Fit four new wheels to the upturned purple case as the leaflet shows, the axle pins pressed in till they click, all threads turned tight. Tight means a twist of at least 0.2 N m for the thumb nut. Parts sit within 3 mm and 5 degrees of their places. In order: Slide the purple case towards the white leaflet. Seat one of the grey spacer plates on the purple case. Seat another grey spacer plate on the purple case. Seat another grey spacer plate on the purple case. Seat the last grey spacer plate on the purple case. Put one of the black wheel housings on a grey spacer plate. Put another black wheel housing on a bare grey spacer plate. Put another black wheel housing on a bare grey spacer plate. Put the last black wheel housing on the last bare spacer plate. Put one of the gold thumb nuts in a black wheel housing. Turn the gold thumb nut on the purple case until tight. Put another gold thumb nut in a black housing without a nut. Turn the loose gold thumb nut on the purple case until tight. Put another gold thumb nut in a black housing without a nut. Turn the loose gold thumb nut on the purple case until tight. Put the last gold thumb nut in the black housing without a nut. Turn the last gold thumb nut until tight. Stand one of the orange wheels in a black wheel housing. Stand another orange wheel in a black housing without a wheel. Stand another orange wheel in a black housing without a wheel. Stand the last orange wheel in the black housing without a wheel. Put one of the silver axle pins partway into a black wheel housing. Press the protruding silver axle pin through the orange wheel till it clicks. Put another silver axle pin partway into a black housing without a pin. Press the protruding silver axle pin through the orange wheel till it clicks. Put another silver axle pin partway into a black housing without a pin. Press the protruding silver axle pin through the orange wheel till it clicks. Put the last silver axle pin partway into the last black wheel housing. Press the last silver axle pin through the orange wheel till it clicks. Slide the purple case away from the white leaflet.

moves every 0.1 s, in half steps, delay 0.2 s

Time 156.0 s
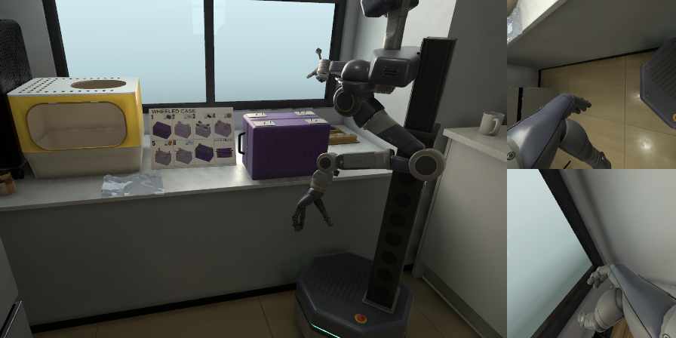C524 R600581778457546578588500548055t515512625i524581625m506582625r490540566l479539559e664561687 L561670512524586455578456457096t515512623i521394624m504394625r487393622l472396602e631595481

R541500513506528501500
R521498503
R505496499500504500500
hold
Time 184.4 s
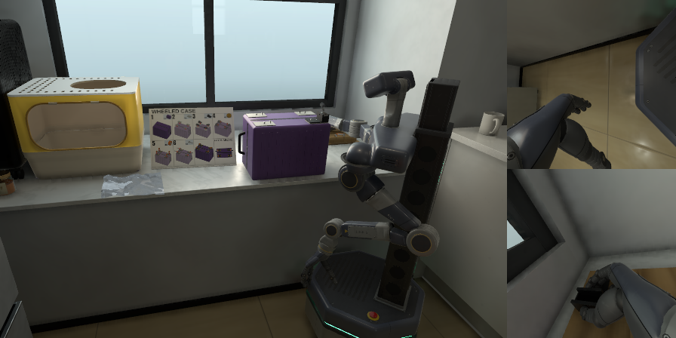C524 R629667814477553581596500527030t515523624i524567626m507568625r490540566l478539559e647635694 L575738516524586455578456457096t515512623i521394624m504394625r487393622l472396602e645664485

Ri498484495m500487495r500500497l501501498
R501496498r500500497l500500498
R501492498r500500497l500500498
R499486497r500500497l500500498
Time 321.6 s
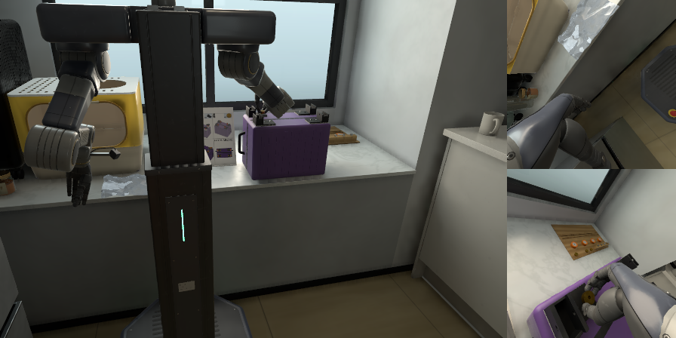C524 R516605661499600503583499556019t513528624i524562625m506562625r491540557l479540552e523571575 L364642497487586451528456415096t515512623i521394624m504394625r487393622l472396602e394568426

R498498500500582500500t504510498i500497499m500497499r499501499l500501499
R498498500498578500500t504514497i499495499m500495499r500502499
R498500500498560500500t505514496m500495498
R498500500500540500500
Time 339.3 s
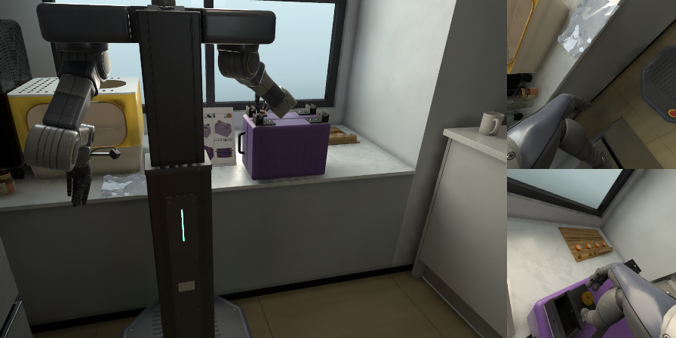C524 R516602661498600502565500576042t514518624i524575625m506575625r490540562l479539554e530572570 L364642497487586451528456415096t515512623i521394624m504394625r487393622l472396602e394568426

R500458498r500500502l500500502e507476511
R500460498r500500502l500500502
R502464498
R500474498
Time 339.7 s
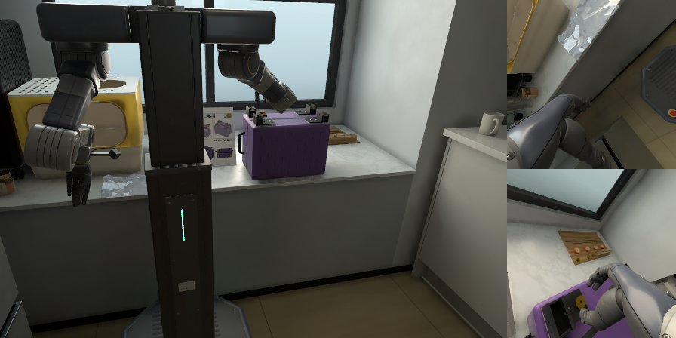C524 R516593661498600502565499576042t514518624i524575625m506575625r490540565l479539558e531567572 L364642497487586451528456415096t515512623i521394624m504394625r487393622l472396602e394568426

R500482498
hold
hold
hold
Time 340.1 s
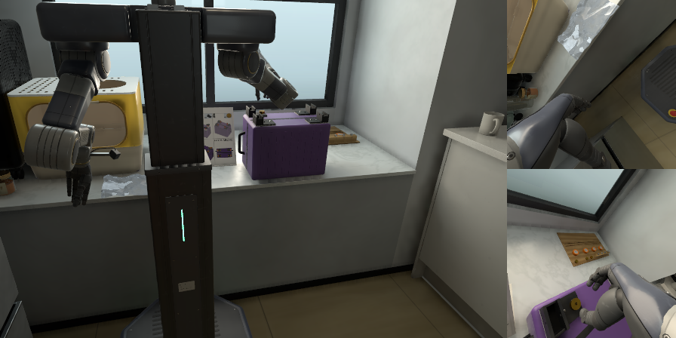C524 R516588662498600502565500576042t514518624i524575625m506575625r490540566l479539559e531566574 L364642497487586451528456415096t515512623i521394624m504394625r487393622l472396602e394568426

B500498501
B499494503
R500498498 B497488507
B495482511
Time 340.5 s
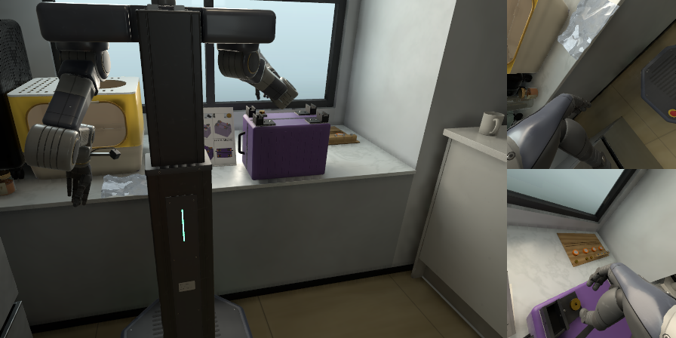C524 R516588662498600502565499576042t514518624i524575625m506575625r490540566l479539559e531566574 L365642497487586451528456415096t515512623i521394624m504394625r487393622l472396602e396568426

B494475515
B492469519
B491463522
B490458525
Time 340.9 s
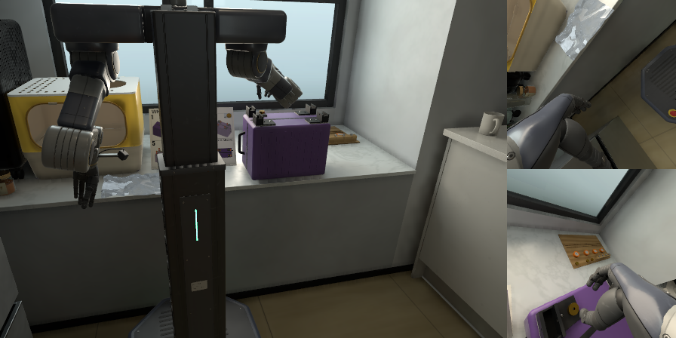C524 R518588665498600502562499579042t514518624i524575625m506575625r490540566l479539559e538566578 L375642493489586450532456416096t515512623i521394624m504394625r487393622l472396602e409568424

B490453528
B489449531
B488444534
B487441536
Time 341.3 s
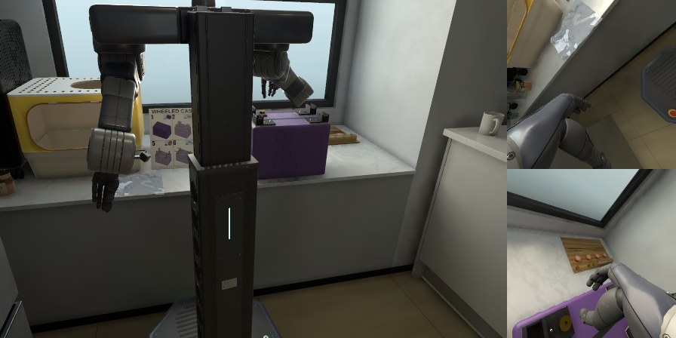C524 R524588672498600502555499584042t514518624i524575625m506575625r490540566l479539559e551566587 L395642489493586450539456419096t515512623i521394624m504394625r487393622l472396602e435568423

B486438538
B486435539
B486433540
B485432540
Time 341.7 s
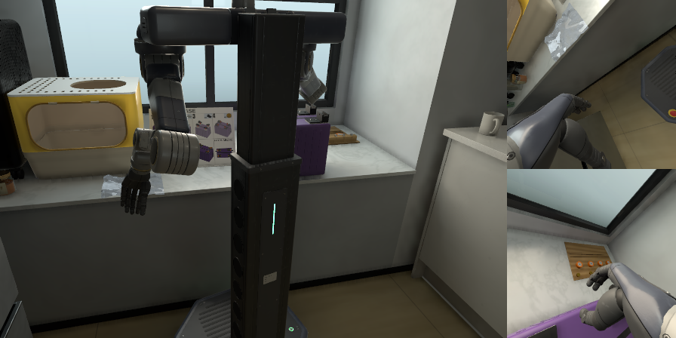C524 R530588681498600502545499589042t514518624i524575625m506575625r490540566l479539559e566566600 L423642485499586449548456424096t515512623i521394624m504394625r487393622l472396602e470568424

B485432541
B486432541
B486432541
B485434540
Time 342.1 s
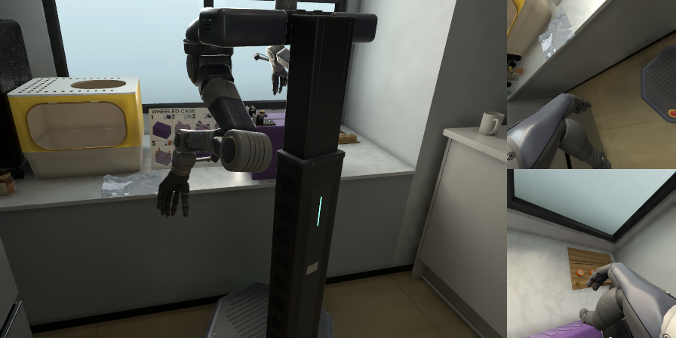C524 R536588693498600501533500594042t514518624i524575625m506575625r490540566l479539559e581566617 L454642485505586449557456431096t515512623i521394624m504394625r487393622l472396602e508568430

B486436539
B487438537
B487440536
B487444534
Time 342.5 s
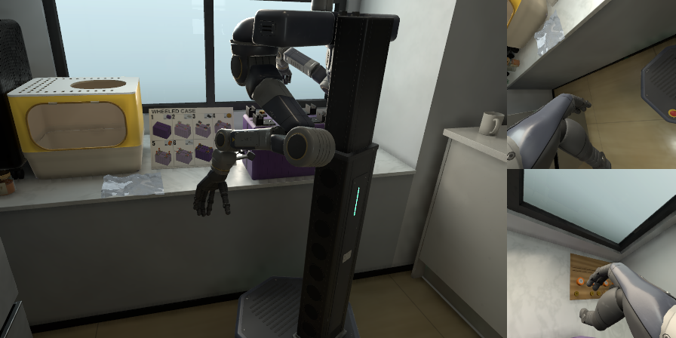C524 R540588705497600501522500598042t514518624i524575625m506575625r490540566l479539559e594566634 L483642488511586450565456438096t515512623i521394624m504394625r487393622l472396602e543568440

B488449531
B490454528
B491458525
B491463522
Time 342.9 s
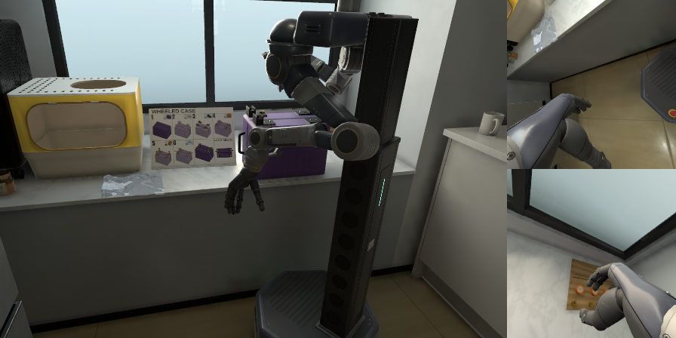C524 R542588714497600501512500599042t514518624i524575625m506575625r490540566l479539559e602566649 L506642493516586452570456444096t515512623i521394624m504394625r487393622l472396602e570568451

B492469519
B494476515
B496482511
B497488507
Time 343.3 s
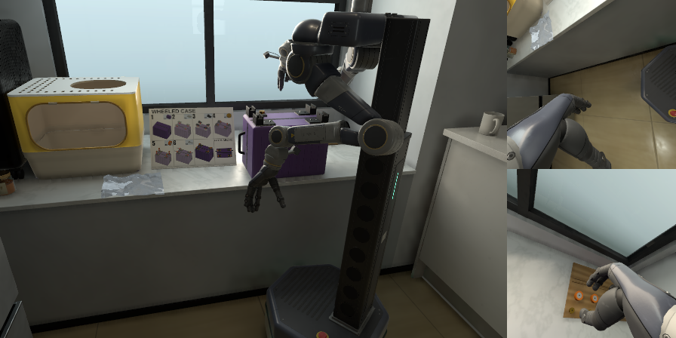C524 R542588720497600500507500600042t514518624i524575625m506575625r490540566l479539559e607566659 L520642498519586453573456449096t515512623i521394624m504394625r487393622l472396602e586568459

B499494504
hold
B500499501
B499498501
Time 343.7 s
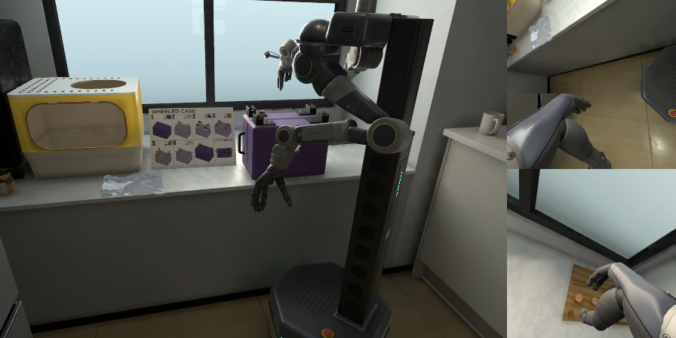C524 R542588722497600500505500600042t514518624i524575625m506575625r490540566l479539559e607566661 L523642499520586453574456450096t515512623i521394624m504394625r487393622l472396602e590568461

B499497501
B499496502
B499495503
B499495503
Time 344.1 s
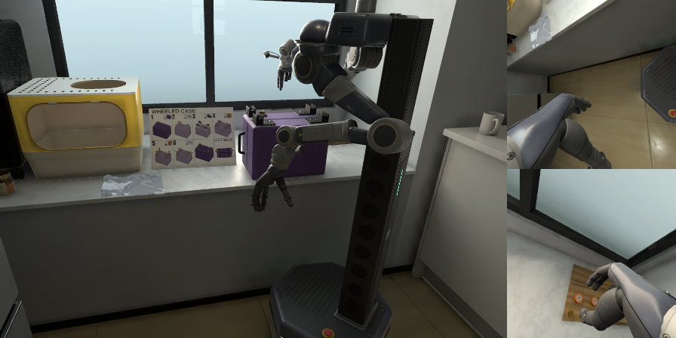C524 R542588722497600501505500600042t514518624i524575625m506575625r490540566l479539559e608566662 L525642499520586453574456450096t515512623i521394624m504394625r487393622l472396602e592568462

B498494504
B498493504
B498492505
B498492505
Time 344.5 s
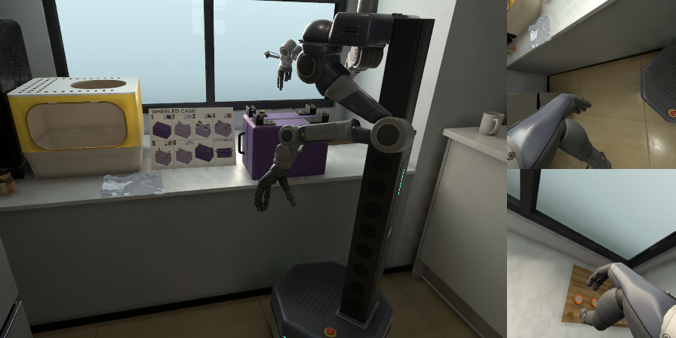C524 R542588723497600501503500600042t514518624i524575625m506575625r490540566l479539559e609566664 L527642500520586453575456451096t515512623i521394624m504394625r487393622l472396602e595568464

B498491505
B498491505
B498491506
B497490506
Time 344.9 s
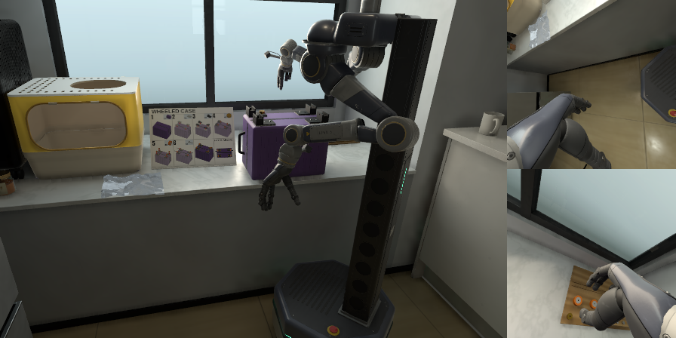C524 R542588725497600500502500600042t514518624i524575625m506575625r490540566l479539559e610566667 L530642501521586454576456452096t515512623i521394624m504394625r487393622l472396602e599568466

B497490506
B497490506
B498490506
B498489507
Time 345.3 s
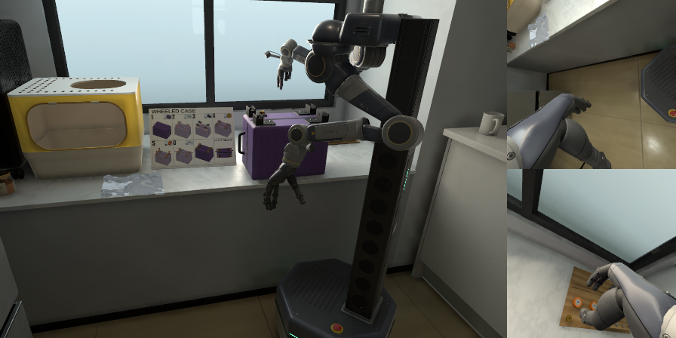C524 R543588727497600500500500600042t514518624i524575625m506575625r490540566l479539559e611566670 L535642503522586454577456454096t515512623i521394624m504394625r487393622l472396602e604568469

B498489507
B497490506
B497490506
B497490506
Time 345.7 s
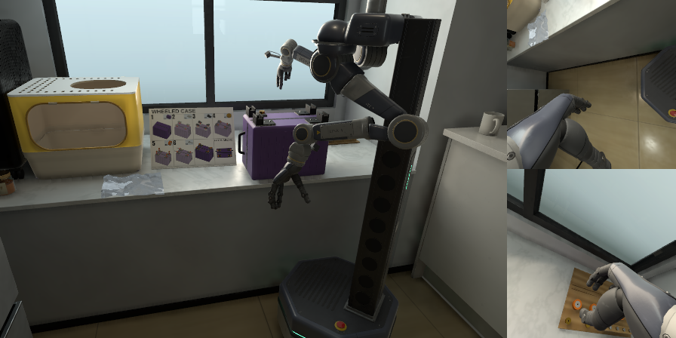C524 R542588729497600500498500600042t514518624i524575625m506575625r490540566l479539559e612566673 L539642505523586454577456455096t515512623i521394624m504394625r487393622l472396602e609568472

B498491506
B498492505
B498492505
B498492505
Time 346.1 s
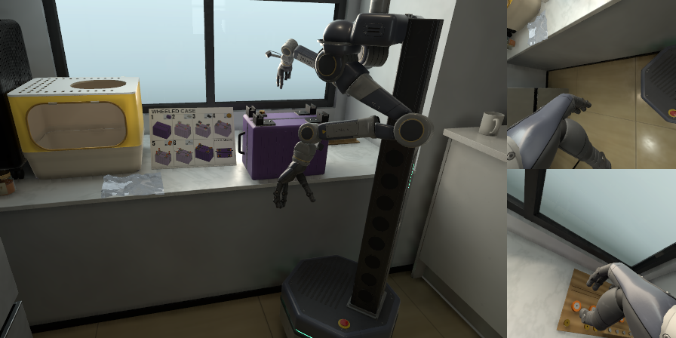C524 R542588730497600500496500600042t514518624i524575625m506575625r490540566l479539559e613566676 L543642507524586455578456456096t515512623i521394624m504394625r487393622l472396602e613568475

B498492504
B498493503
B499494503
B499496503
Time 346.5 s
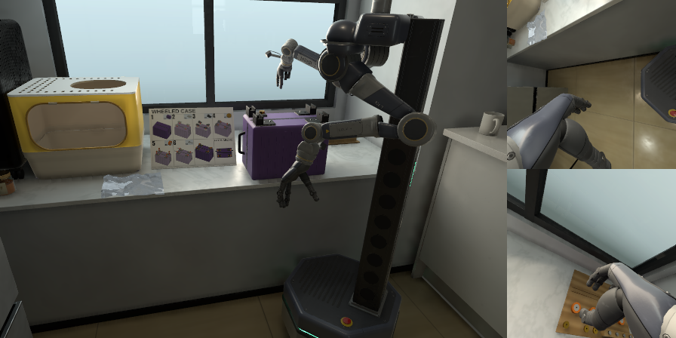C524 R543588732497600500495500600042t514518624i524575625m506575625r490540566l479539559e614566678 L546642508524586455579456457096t515512623i521394624m504394625r487393622l472396602e617568478

B499496503
hold
B500498502
B500498501
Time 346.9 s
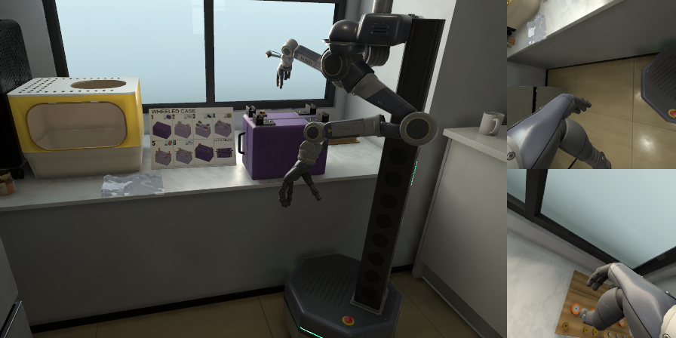C524 R542588733497600500494500600042t514518624i524575625m506575625r490540566l479539559e614566680 L548642509524586455579456458096t515512623i521394624m504394625r487393622l472396602e618568479

hold
hold
hold
hold
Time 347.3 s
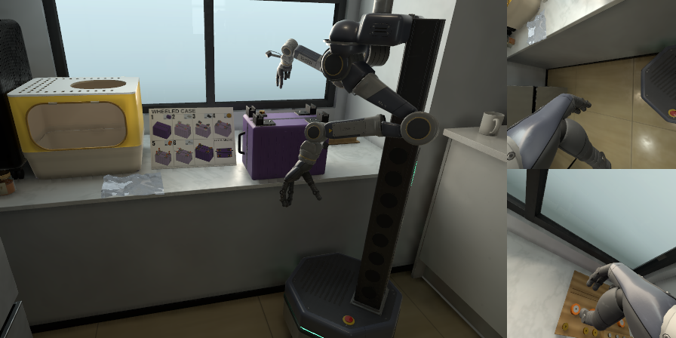C524 R542588733497600500494500600042t514518624i524575625m506575625r490540566l479539559e614566680 L548642509525586455579456458096t515512623i521394624m504394625r487393622l472396602e619568480

hold
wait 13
R501500498
R504510498500496500500
R508524498500492500500
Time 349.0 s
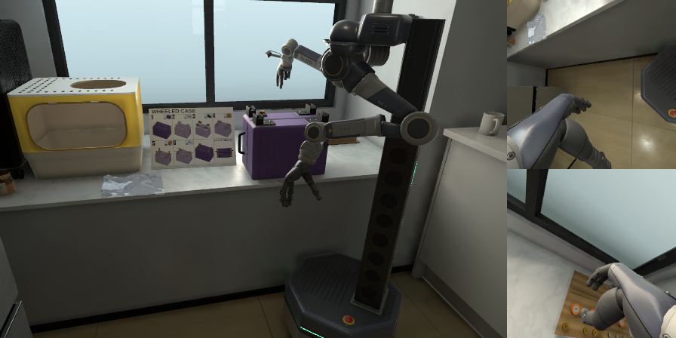C524 R542588733497600500494500600042t514518624i524575625m506575625r490540566l479539559e614566680 L548642509525586455579456458096t515512623i521394624m504394625r487393622l472396602e619568480

R516550501500486500500
R522574499500480500500
R526590500501476498500e546546472
R529598499501472498500e549546467
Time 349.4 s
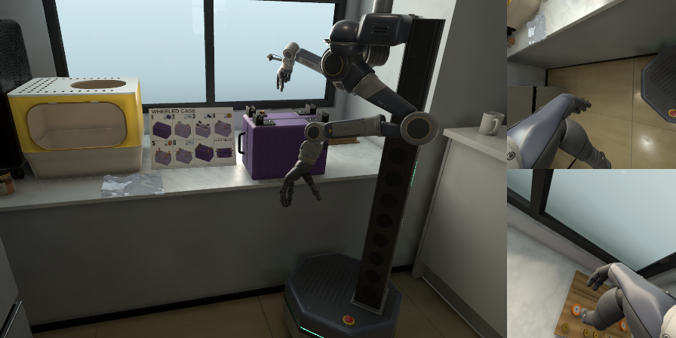C524 R545596733498600500486500599042t514518624i524575625m506575625r490540566l479539559e620572677 L548642509525586455579456458096t515512623i521394624m504394625r487393622l472396602e619568480

R533606497500470500500e547548461
R534610495500470500500e545546457
R535610493502470501500e540540459
R535610493502470501500e534534460
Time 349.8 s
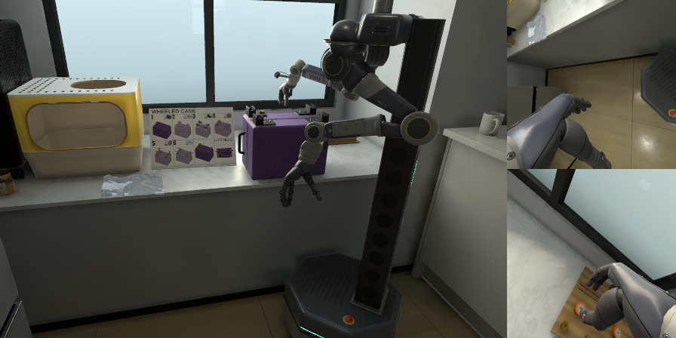C524 R551619733499600499465500594042t514518624i524575625m506575625r490540566l479539559e630582669 L548642509525586455579456458096t515512623i521394624m504394625r487393622l472396602e619568480

R535608493501470498500e526526465
R536602491501472498500e519520472
R533594492502474501500e515514479
R530582493502478501500e511508486
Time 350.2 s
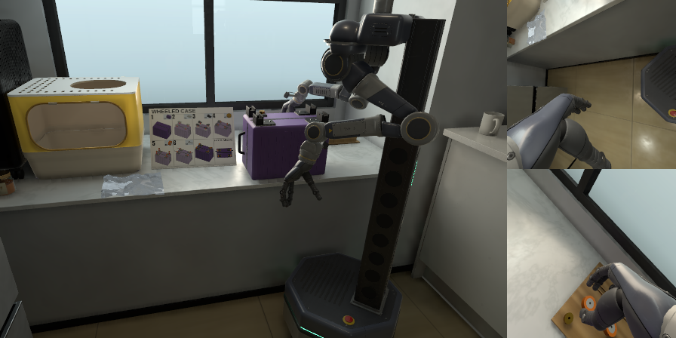C524 R558643732500600500445500583042t514518624i524575625m506575625r490540566l479539559e635588662 L548642509525586455579456458096t515512623i521394624m504394625r487393622l472396602e619568480

R521558492500484500500e504504493
R515534495500490500500
R507514497
hold
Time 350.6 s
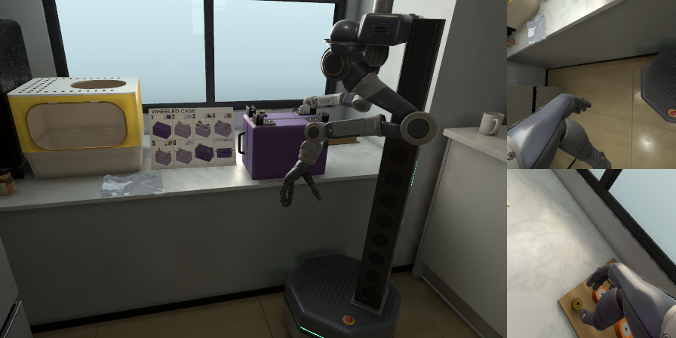C524 R564659731500600500433500574042t514518624i524575625m506575625r490540566l479539559e637589660 L548642509525586455579456458096t515512623i521394624m504394625r487393622l472396602e619568480

hold
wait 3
R501506498
R500516500
R498526499500498500500
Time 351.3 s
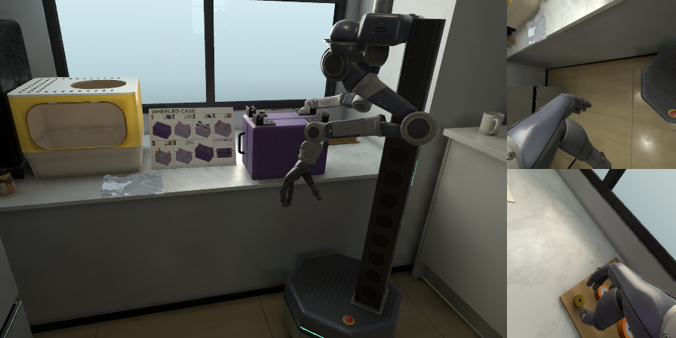C524 R564661730500600500433500574042t514518624i524575625m506575625r490540566l479539559e637589659 L548642509525586455579456458096t515512623i521394624m504394625r487393622l472396602e619568480

R498532499
R501530498
R501526498
R501518498
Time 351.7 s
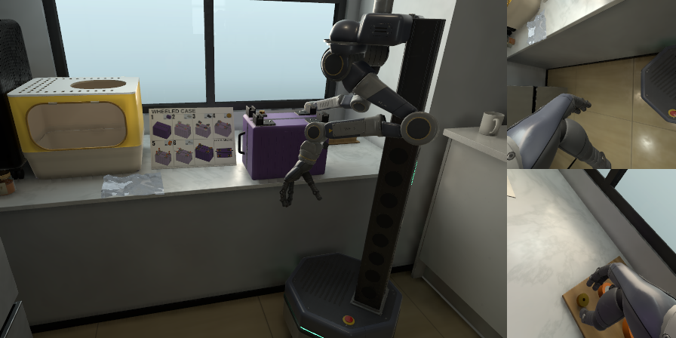C524 R564666731500600500432500573042t514518624i524575625m506575625r490540566l479539559e634589660 L548642509525586455579456458096t515512623i521394624m504394625r487393622l472396602e619568480

R501512498
hold
hold
hold
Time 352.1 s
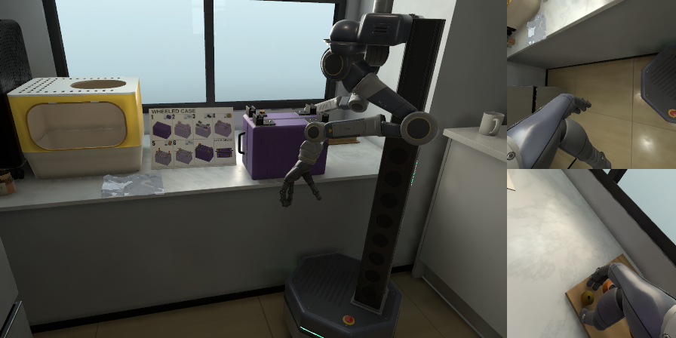C524 R564670730500600500432500573042t514518624i524575625m506575625r490540566l479539559e632589660 L548642509525586455579456458096t515512623i521394624m504394625r487393622l472396602e619568480

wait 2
R501500498t501508500i500492500m500492500
Rt501512500i500489500m500489500
Rt500511500i500489500m500489500
R500498500t500503500i499499500m500499500
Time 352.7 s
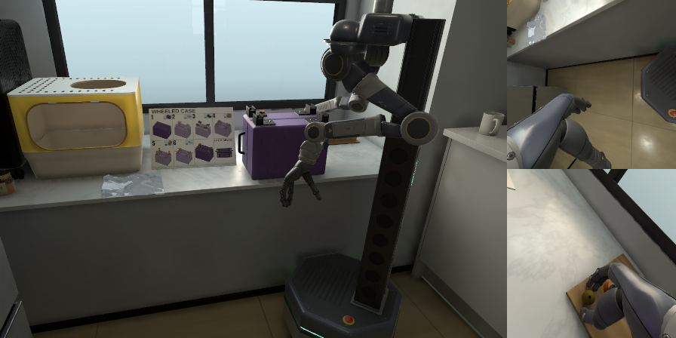C524 R564671731500600500432500573029t515525624i524568625m506569625r490540566l479539559e632589660 L548642509525586455579456458096t515512623i521394624m504394625r487393622l472396602e619568480

Rt500506498i499498499m500498499r500500498l500500498
Rt501511497i499496499m500496498r500500497l501500497
Ri499495499
Rt501510498i499494499m500493498r500500497l501501497
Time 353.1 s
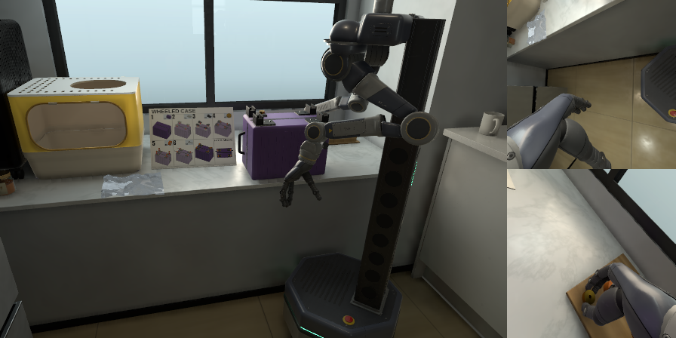C524 R564671731500600500432500573021t515530624i524565625m506566625r490540564l479539557e632589660 L548642509525586455579456458096t515512623i521394624m504394625r487393622l472396602e619568480

R501494498r500500497
R501490498t501510497i499494498l500500498
R501486498t501511497r500500497l500500498
R501478498
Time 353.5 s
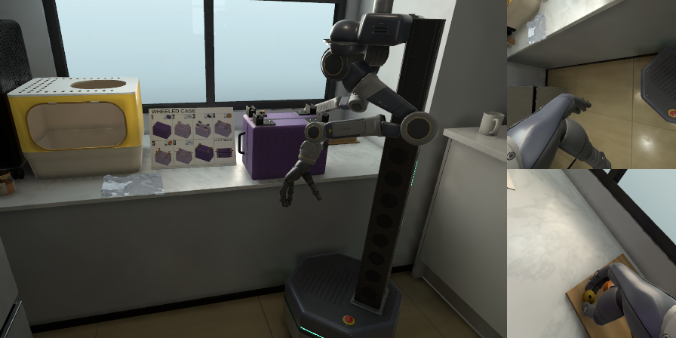C524 R564670731500600500432500573020t515529624i523564625m506565625r491540561l479540554e632589660 L548642509525586455579456458096t515512623i521394624m504394625r487393622l472396602e619568480

R501474498
R501476498i500495499r499501498l500501498
R501482498
hold
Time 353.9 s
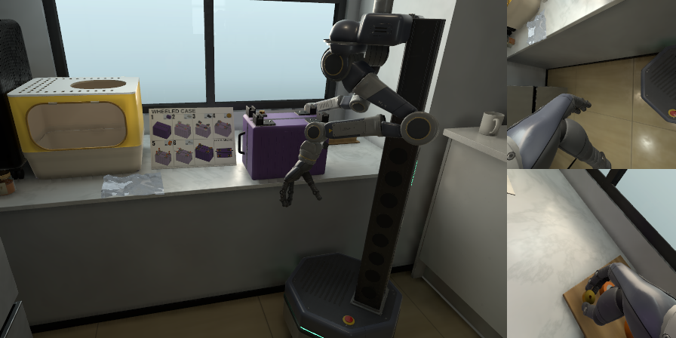C524 R564665731500600500432500573020t515529624i523564625m506565625r490540558l479540552e634590660 L548642509525586455579456458096t515512623i521394624m504394625r487393622l472396602e619568480

Rr500501499l500501499
R501498498
hold
R499488497r500501499
R499470497e512496503
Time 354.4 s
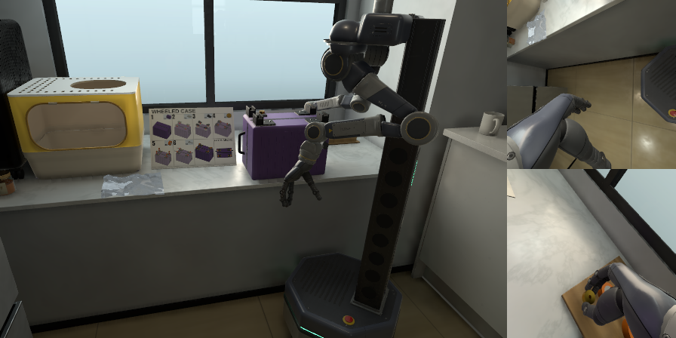C524 R564664731500600500432500573020t515530624i524564625m506565625r490542557l478542551e635590660 L548642509525586455579456458096t515512623i521394624m504394625r487393622l472396602e619568480

R496442495500498500500e521494504
R492414490500496500500e526490504
R487394487500492500500e525486508
R481388481500488500500e520480517
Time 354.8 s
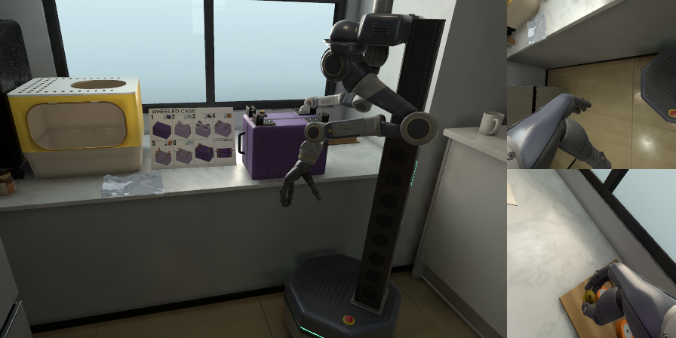C524 R563653730499600500431500572020t515530624i524564625m506565625r490542556l478542551e639588660 L548642509525586455579456458096t515512623i521394624m504394625r487393622l472396602e619568480

R473390472500486500500e514476523
R464394464500482500500
R458398458498478499500
R450404451498474499500
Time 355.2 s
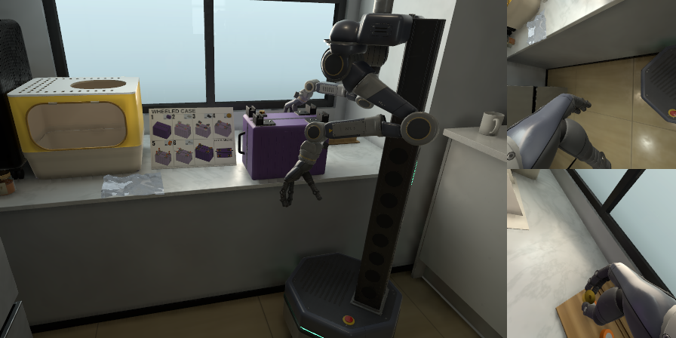C524 R557629724499600501424499565020t515530624i524564625m506565625r490542556l478542551e642584664 L548642509525586455579456458096t515512623i521394624m504394625r487393622l472396602e619568480

R444410442500470500500
R439416435500466500500e479464539
R438424429499462502500e471460539
R437432424499460502500e466464533
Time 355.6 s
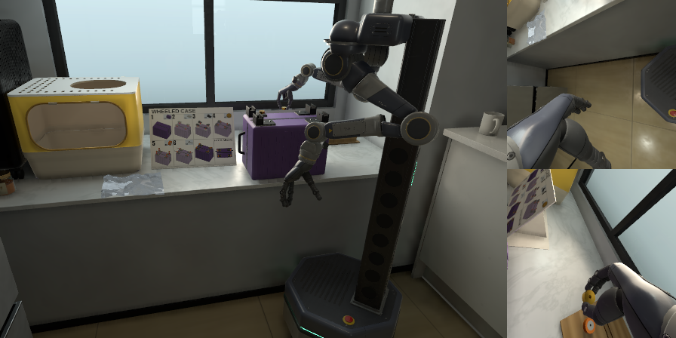C524 R545610713500600501411500546020t515530624i524564625m506565625r490542556l478542551e638577672 L548642509525586455579456458096t515512623i521394624m504394625r487393622l472396602e619568480

R437440419500460500500
R438448417500458500500
R439454416499456502500
R439460411499456502500e445474518
